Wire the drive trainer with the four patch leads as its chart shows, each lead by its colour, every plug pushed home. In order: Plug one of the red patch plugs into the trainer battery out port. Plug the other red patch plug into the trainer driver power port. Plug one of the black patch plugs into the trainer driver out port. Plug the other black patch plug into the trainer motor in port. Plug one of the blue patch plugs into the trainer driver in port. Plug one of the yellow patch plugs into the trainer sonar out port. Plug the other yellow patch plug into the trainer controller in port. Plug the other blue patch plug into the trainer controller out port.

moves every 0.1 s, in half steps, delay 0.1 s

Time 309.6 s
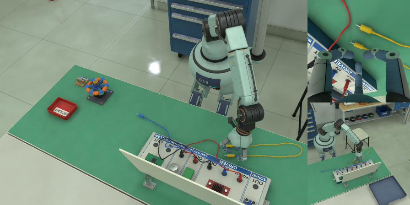C548 R557782429481598496597518485024t500479633i517510633m483510632e555672503

R512518518512484518500
R510516516506492510500
hold
R500502502502500500500
hold
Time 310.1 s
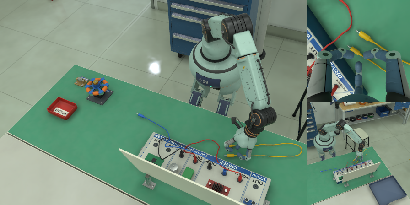C548 R559785432469595500595531497024t500479633i517510633m483510632e561676501

R500500500
hold
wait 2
R496512496
R492524494500498500500
R494526496
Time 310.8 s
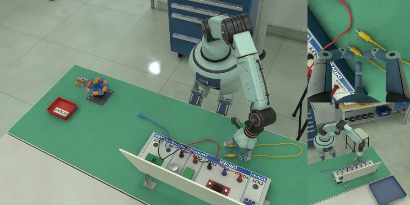C548 R559786432469595501595531497024t500479633i517510633m483510632e561677500

R498524500
R500520500
R500518500
Rt500501500
hold
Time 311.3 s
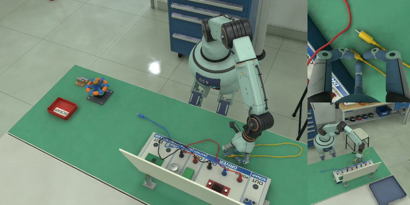C548 R558791431469595501595531498024t500479631i517510633m483510632e560680498

Rt500501502
hold
Rt500501503
hold
Rt500501503
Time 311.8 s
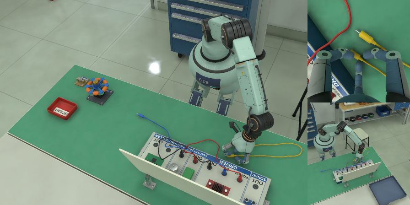C548 R558791431469595500595531498024t500480631i517510633m483510632e560680498

Rt500501503
R502512502t500504502i496497500m504498500
R502514502t500503501
R502516502t500503501i496497500m504498500
Rt500502502i495497500m504498500
R500514502i495498500m504497500
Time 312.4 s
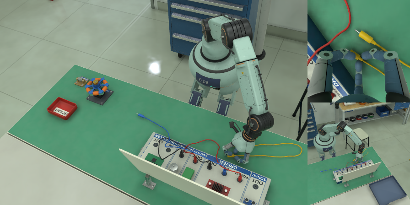C548 R558791431469595500595531498016t500484630i514508633m486508632e561680498

Ri495498500m504497500
Rt500494504i495497500m502499500
Ri495497500m500501500
R498510502i495497500
R498502502t500497504i498499497m503499498
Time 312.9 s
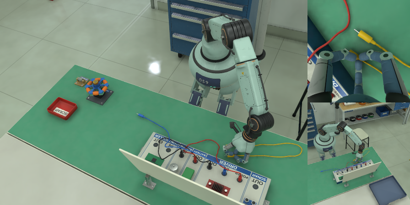C548 R558792431469595500595531498008t500485628i508504633m489506633e561681498

R498494500t500501502i496498495m507497496
R498484500t500503500i494496493m509495494
R498476500
R500472500t500503499i492497494m508496495
R502472500
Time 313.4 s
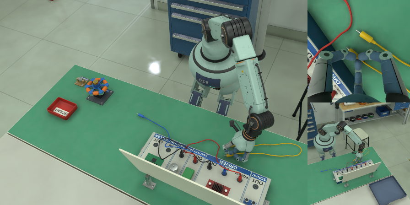C548 R558789431469595501595531498007t500485630i508502632m490504632e560679499

R500484500t500502500
R500494500
Ri491498495
R500500500t500501501m508497496
Rm509497495
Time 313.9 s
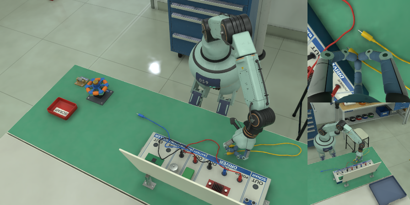C548 R558785431469595501595531498005t500487629i508502632m491503632e560677500

Rt500502500i491497494
Ri490497494
hold
Rt500502500i489497493m510496494
R502484496498500500500t500507497i483493486m517493487
